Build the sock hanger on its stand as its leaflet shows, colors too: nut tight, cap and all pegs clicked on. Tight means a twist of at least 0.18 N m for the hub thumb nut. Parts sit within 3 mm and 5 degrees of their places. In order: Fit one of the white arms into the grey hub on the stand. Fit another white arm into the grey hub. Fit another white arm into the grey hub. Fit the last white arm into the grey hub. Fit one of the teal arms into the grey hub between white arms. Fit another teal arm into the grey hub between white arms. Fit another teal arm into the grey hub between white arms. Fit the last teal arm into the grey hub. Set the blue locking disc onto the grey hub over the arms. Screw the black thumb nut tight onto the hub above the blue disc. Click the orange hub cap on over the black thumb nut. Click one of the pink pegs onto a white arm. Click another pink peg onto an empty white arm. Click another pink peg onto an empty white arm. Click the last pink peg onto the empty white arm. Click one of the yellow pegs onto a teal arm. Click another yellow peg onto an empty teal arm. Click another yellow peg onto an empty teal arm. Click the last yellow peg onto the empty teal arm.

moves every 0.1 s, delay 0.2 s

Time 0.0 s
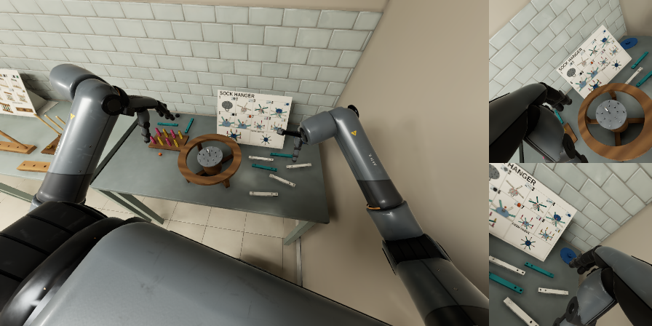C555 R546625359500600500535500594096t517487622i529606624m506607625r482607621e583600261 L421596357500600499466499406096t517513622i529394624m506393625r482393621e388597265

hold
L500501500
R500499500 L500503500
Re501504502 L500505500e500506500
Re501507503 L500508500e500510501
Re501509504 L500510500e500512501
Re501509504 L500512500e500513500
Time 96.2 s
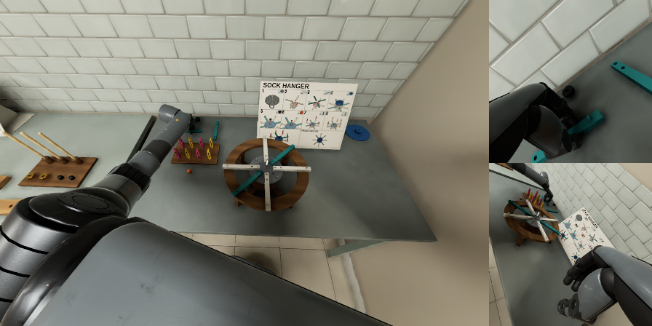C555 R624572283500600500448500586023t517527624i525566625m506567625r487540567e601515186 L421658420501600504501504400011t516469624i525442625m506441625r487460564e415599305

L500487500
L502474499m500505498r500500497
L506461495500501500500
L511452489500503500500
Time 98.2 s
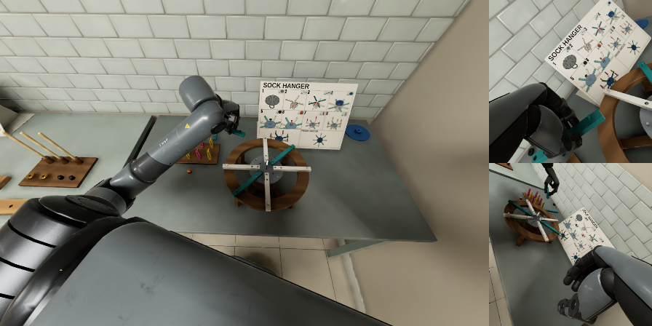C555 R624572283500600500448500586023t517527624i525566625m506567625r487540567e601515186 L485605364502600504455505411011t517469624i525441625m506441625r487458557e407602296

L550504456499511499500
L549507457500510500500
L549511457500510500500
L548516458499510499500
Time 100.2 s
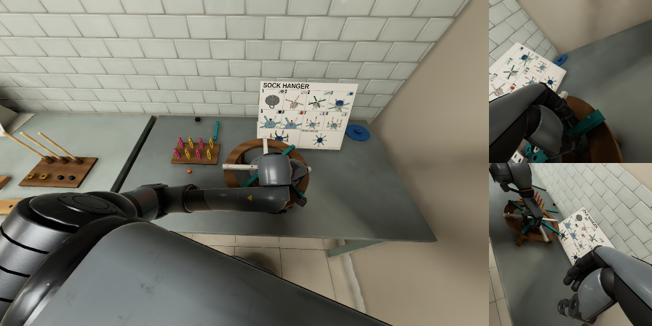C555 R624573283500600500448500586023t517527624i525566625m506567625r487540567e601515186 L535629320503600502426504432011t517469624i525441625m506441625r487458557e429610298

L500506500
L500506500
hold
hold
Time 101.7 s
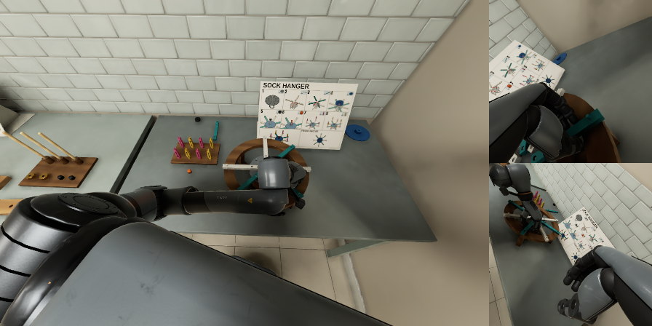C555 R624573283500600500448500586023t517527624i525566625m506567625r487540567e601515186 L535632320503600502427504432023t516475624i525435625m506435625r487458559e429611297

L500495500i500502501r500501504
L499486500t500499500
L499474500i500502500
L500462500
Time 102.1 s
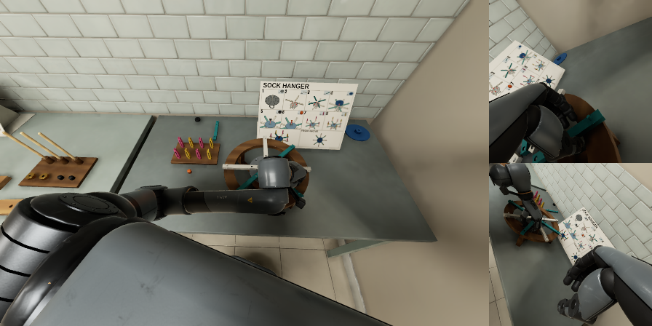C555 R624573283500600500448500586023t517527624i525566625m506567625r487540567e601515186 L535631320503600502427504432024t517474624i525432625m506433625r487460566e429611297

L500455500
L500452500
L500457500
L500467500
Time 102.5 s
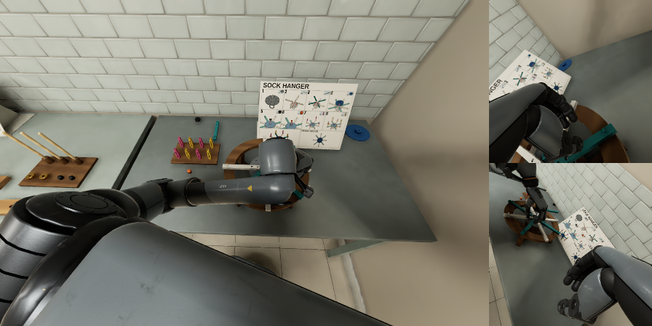C555 R624573283500600500448500586023t517527624i525566625m506567625r487540567e601515186 L535614320504600502427504432023t517473624i525433625m506433625r487460566e434609301

L500479500
hold
hold
L499500500
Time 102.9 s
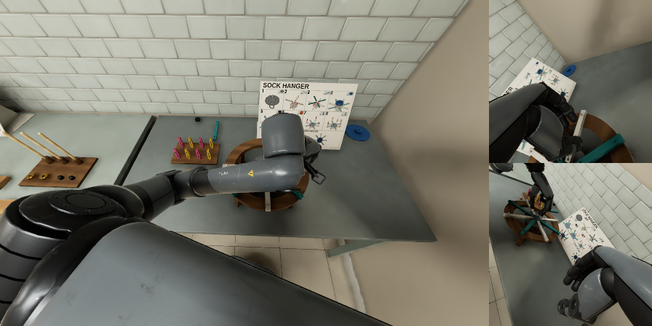C555 R624573283500600500448500586023t517527624i525566625m506567625r487540567e601515186 L535601320504600502427504432023t517473624i525433625m506433625r487460566e441606306

hold
B501500504
B505500515
B511500531
R499500504 B516501546
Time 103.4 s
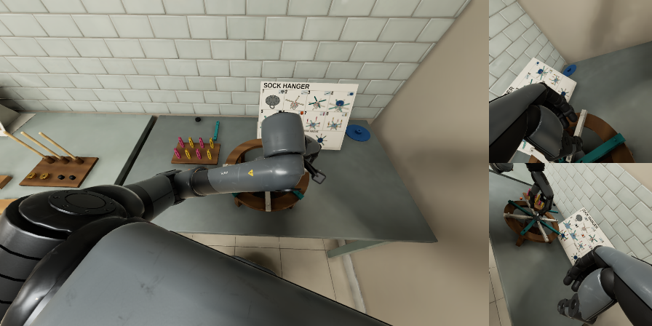C555 R624573283500600500448500586023t517527624i525566625m506566625r487540567e601515185 L535601320503600502427504432023t517473624i525433625m506433625r487460566e442606307

B521501558
L498501504499499500500 B524501565
B525502570
R499500500 L499500499500500500500 B525502572
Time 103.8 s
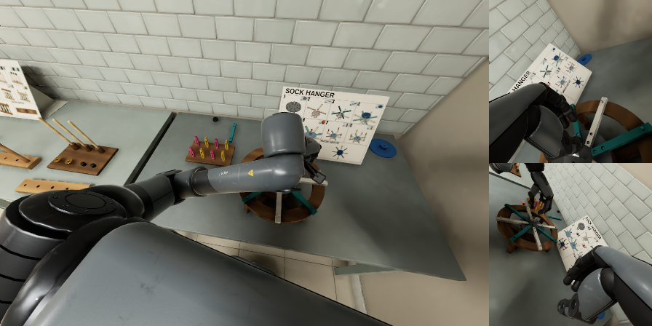C555 R624573284500600500448500586023t517527624i525566625m506567625r487540567e600515182 L535601320503600502427504432023t517473624i525433625m506433625r487460566e443606306

B525502568
B523501559
B519501550
R500499498 B514501538
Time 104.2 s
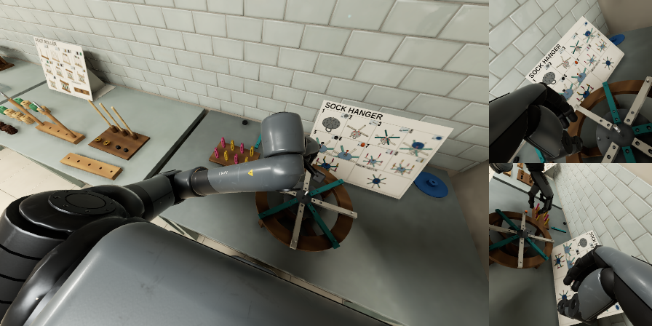C555 R624573284500600500448500586023t517527624i525566625m506567625r487540567e600515182 L534601320503600502427504432023t517473624i525433625m506433625r487460566e443606306

R500499496 B509501525
L500498497 B504500507
R500499496 L501499497 B506500489
B514500470
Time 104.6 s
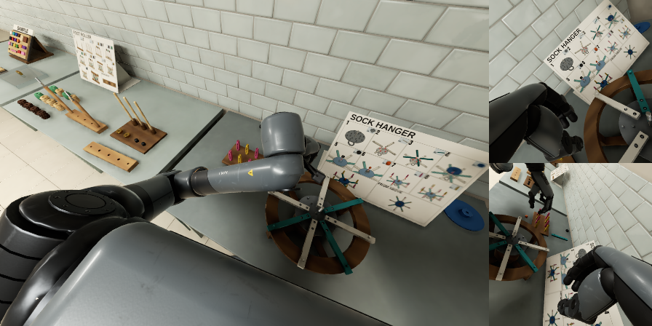C555 R624573284500600500448500586023t517527624i525566625m506567625r487540567e601515185 L534601320503600502427504432023t517473624i525433625m506433625r487460566e441606305

R502501499 L503500500e499497504 B524499453
Le500497504 B530499441
R503502503 B534498436
L501501501500501500500 B534498436
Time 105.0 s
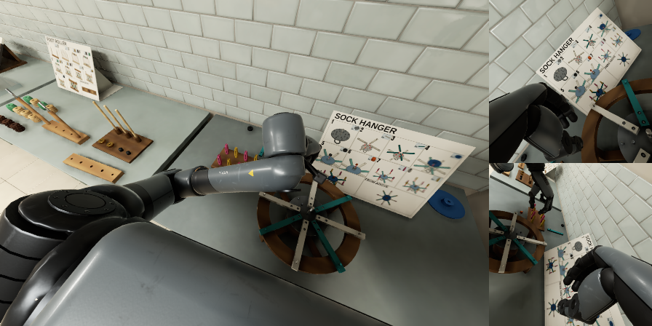C554 R624572283501600501448500586023t517527624i525566625m506567625r487540567e602515187 L535601320504600502427504432023t517473624i525433625m506433625r487460566e439606305

R500499498500501500500 B530498441
B524499454
R499499498500500500500 B516499472
R498499500 L498499499 B506500490
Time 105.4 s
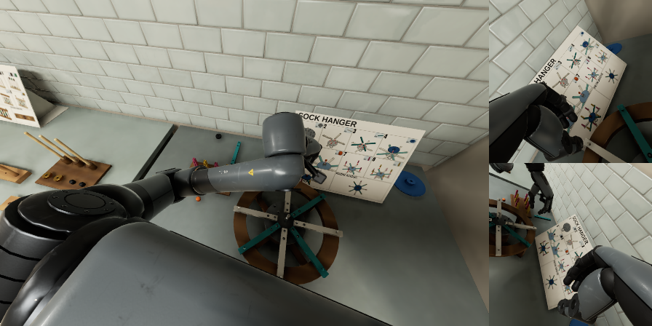C555 R624573283500600500449500586023t517527624i525566625m506567625r487540567e601515186 L535601320503600502426504432023t517473624i525433625m506433625r487460566e439605304

R497499501 L497499500500499500500
hold
hold
hold
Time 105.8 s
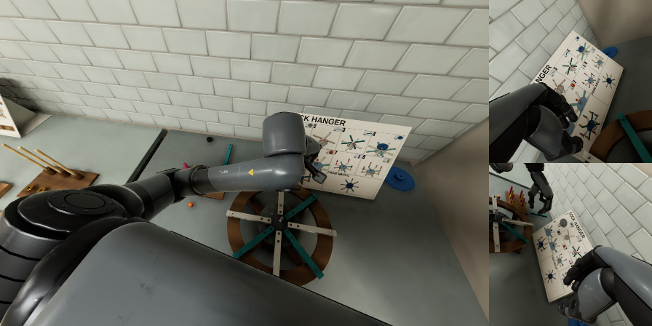C555 R624572283500600500449500586023t517527624i525566625m506567625r487540567e601515185 L535601320503600502427503432023t517473624i525433625m506433625r487460566e441605307

hold
L500500500
hold
hold
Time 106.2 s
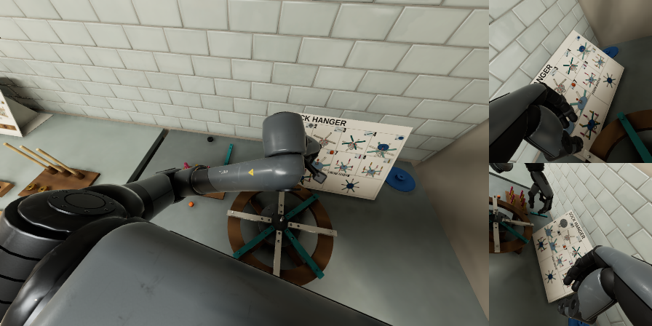C555 R624573283500600500449500586023t517527624i525566625m506567625r487540567e601515185 L535601320503600502427504432023t517473624i525433625m506433625r487460566e441605307

hold
L499505501t500501500i500499500m500499500
L497511504500502500500
L487521511500506500500i500499500m500499500
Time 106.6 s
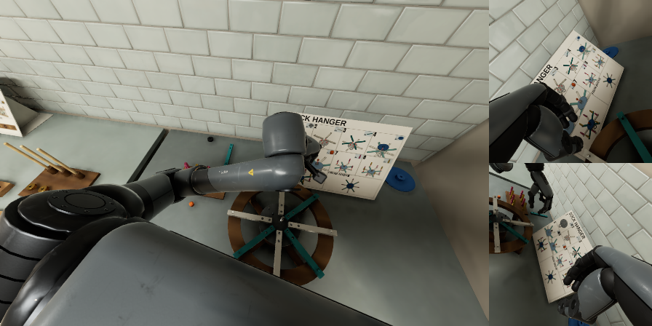C555 R624572283500600500449500586023t517527624i525566625m506567625r487540567e601515186 L535601320503600502427504432023t517473624i525433625m506433625r487460566e441605307

L477530520500510500500
L466532528500514500500
L459529535500517500500
L456525538500519500500
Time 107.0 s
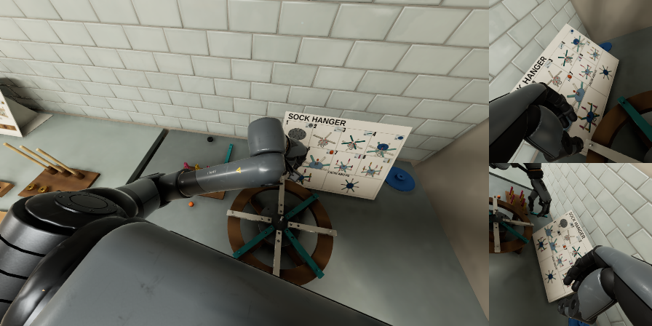C555 R624573283500600500449500586023t517527624i525566625m506567625r487540567e601515186 L528612327503600502420503440025t517474624i525432625m506432625r487460566e430607304

L455522540500520499500
L454519540501520499500
L455518540501519500500
L455519540500520500500
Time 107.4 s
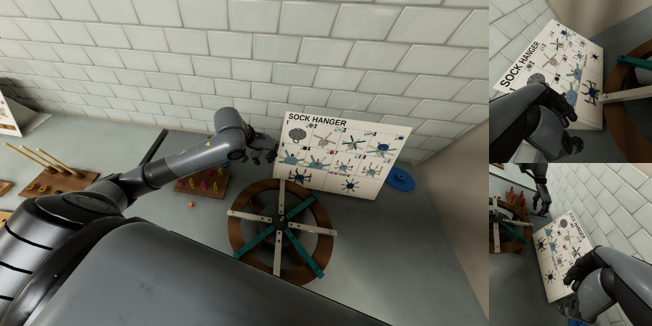C555 R624572283500600500449500586023t517527624i525566625m506567625r487540567e601515186 L508622343504600501406504466025t517474624i525432625m506432625r487460566e408600299

L455520540500520500500
L456522540500519500500
L458526538500519500500
L463531532501517500500
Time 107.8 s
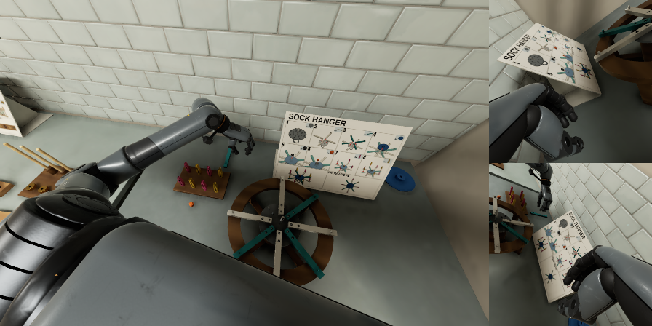C555 R624572283500600500449500586023t517527624i525566625m506567625r487540567e601515186 L488631361504600500400504495025t517474624i525432625m506432625r487460566e399591300

L470533526501513500500
L481532516500508501500
L491526508500505501500
L498515503
